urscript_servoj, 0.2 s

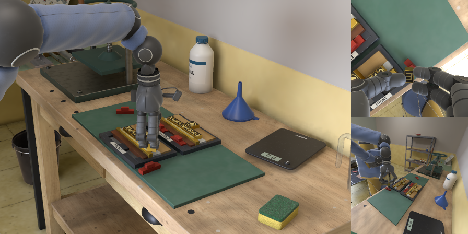R joints 20 137 -19 120 -70 38 -87, 413 -665 976, 3 -2 -100, -95 -31 -2, 11, tips 0 -18 159, 15 15 161, -15 15 161. Torso joints 399. Base. Camera -680 -1281 1626, 81 41 -42, 45 -89 1
servoj([0.3550, 2.3895, -0.3335, 2.0973, -1.2262, 0.6718, -1.5172])
rq_move(237)
set_thumb([0.000, -0.018, 0.159])
set_index([0.015, 0.015, 0.161])
set_middle([-0.015, 0.015, 0.161])
set_torso([0.399])
set_base([0.000, 0.000, 0.0000])

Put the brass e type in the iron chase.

servoj([0.2646, 2.3630, -0.1961, 2.1224, -1.1827, 0.6566, -1.7008])
rq_move(255)
set_thumb([0.000, -0.011, 0.156])
set_index([0.015, 0.009, 0.157])
set_middle([-0.015, 0.009, 0.158])
set_base([0.000, 0.000, 0.0004])
